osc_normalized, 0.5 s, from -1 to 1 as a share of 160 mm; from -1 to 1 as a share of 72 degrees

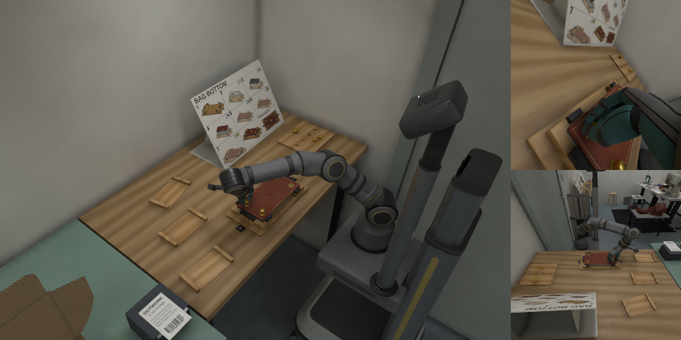R 428 274 54, 0 -1 -100, 23 -97 1, 4, tips 16 33 104, 20 46 104, 4 54 105. Base. Camera -179 1008 1006, 46 -60 -65, -79 -62 1

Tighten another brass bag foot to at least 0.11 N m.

[0.000, 0.000, 0.000, 0.000, 0.000, 0.000, 0.75, 0.009, -0.132, 0.053, 0.008, 0.037, 0.013, 0.000, 0.081, 0.028, 0.000, 0.000, 0.000]
